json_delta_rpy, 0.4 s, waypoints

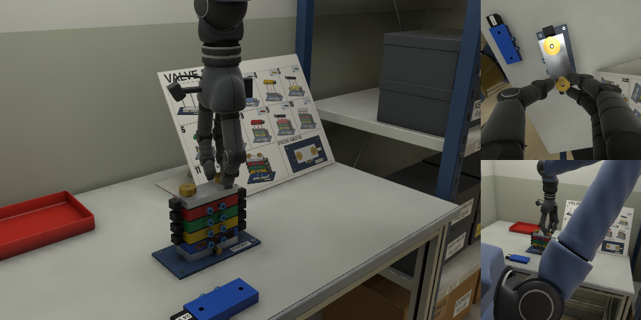R 627 -175 141, 1 0 -100, 88 -47 0, 21, tips 0 -23 176, 15 20 178, -15 22 178. Base. Camera 152 331 427, 61 -71 -36, -76 -65 0

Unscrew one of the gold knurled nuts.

{"arm": {"position": {"x": 1.8, "y": 0.7, "z": 1.2}, "rotation": {"roll": 0.3, "pitch": 0.1, "yaw": -38.3}, "grip": 0.19, "thumb": {"thumb_x": 0.0, "thumb_y": -3.0, "thumb_z": 0.0}, "index": {"index_x": 0.0, "index_y": 6.0, "index_z": -1.0}, "middle": {"middle_x": 0.0, "middle_y": 3.5, "middle_z": -1.0}}, "base": {"forward": -0.1, "left": 0.0, "turn_left": 0.0}}
